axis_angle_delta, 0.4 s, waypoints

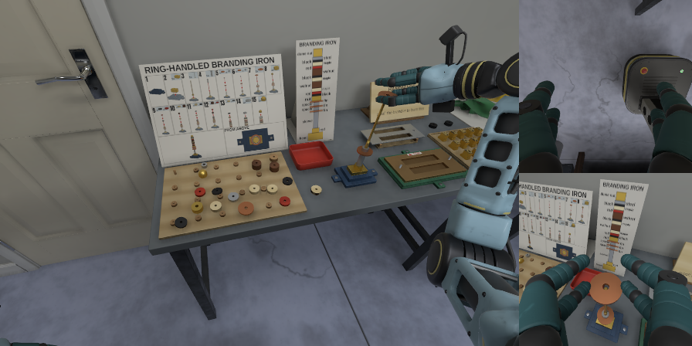R 568 -406 1065, 85 31 -43, 35 -94 1, 34, tips 19 -25 131, 19 25 131, -19 26 131, -19 -26 131. L 251 369 789, 0 0 -100, 0 -100 0, 112, tips 19 66 131, 19 -66 131, -19 -66 131, -19 66 131. Base. Head -12 45. Camera 132 -17 1302, 69 -15 -71, -21 -98 0

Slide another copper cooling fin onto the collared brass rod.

right position: 0.2 0.2 -9.8; gripper: 3.4; thumb: 0.0 0.0 0.0; index: 0.0 0.0 0.0; middle: 0.0 -1.3 -0.3; ring: 0.0 1.2 -0.3
left position: 0.0 0.0 0.0; rotation: 0.09 -1.00 0.00 0.1
base: 0.0 0.0 0.0
